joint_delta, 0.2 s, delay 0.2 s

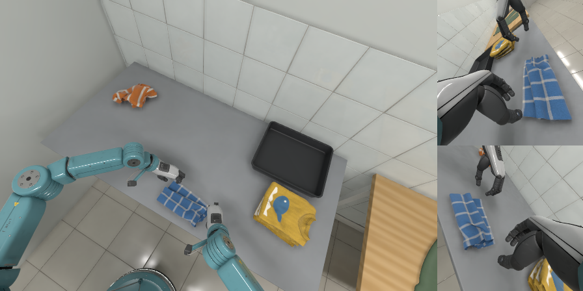R joints 113 49 -94 114 70 -63 47, 562 -154 902, 0 0 -100, 91 42 0, 34, tips 15 22 124, 21 71 125, 4 72 125. L joints 104 28 -89 76 103 -56 -23, 630 71 871, 0 0 -100, -41 91 0, 34, tips 15 -22 124, 21 -71 125, 4 -71 125. Torso joints 171. Base. Camera 449 -173 1692, 45 15 -88, 45 -89 7

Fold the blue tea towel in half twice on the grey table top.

R500500500500500500500499t500499500i500500500m500501500 L477439522379582430282501t500501501i500500500m500500500
